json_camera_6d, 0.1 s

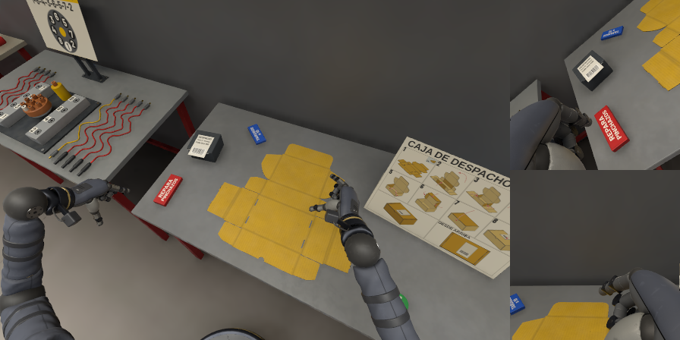R 203 67 746, -43 -9 90, 56 -80 18, 72, tips 15 -12 123, 15 105 124, 6 44 74, -10 40 66, -22 39 60. L -425 106 756, 8 55 83, -45 76 -46, 71, tips 15 12 123, 15 -104 124, 6 -44 74, -10 -40 66, -21 -39 60. Base. Camera 1702, -8 -55 -83
{"right": {"position": [0.203, 0.067, 0.746], "rotation": [-0.707, -0.586, -0.395, 0.564, -0.805, 0.184], "gripper": 0.072, "thumb": [0.015, -0.012, 0.123], "index": [0.015, 0.105, 0.124], "middle": [0.006, 0.044, 0.074], "ring": [-0.010, 0.040, 0.066], "little": [-0.022, 0.039, 0.060]}, "left": {"position": [-0.425, 0.106, 0.756], "rotation": [0.890, 0.332, -0.312, -0.448, 0.765, -0.463], "gripper": 0.071, "thumb": [0.015, 0.012, 0.123], "index": [0.015, -0.104, 0.124], "middle": [0.006, -0.044, 0.074], "ring": [-0.010, -0.040, 0.066], "little": [-0.021, -0.039, 0.060]}, "base": [0.000, 0.000, 0.000]}

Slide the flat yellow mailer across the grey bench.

{"right": {"position": [0.226, 0.104, 0.761], "rotation": [-0.802, -0.574, -0.164, 0.529, -0.811, 0.251], "gripper": 0.072, "thumb": [0.015, -0.012, 0.123], "index": [0.015, 0.106, 0.124], "middle": [0.006, 0.044, 0.074], "ring": [-0.010, 0.040, 0.066], "little": [-0.021, 0.039, 0.059]}, "left": {"position": [-0.425, 0.106, 0.756], "rotation": [0.890, 0.332, -0.312, -0.448, 0.765, -0.463], "gripper": 0.071, "thumb": [0.015, 0.012, 0.123], "index": [0.015, -0.106, 0.124], "middle": [0.006, -0.044, 0.074], "ring": [-0.010, -0.040, 0.066], "little": [-0.021, -0.039, 0.059]}, "base": [0.000, 0.000, 0.000]}
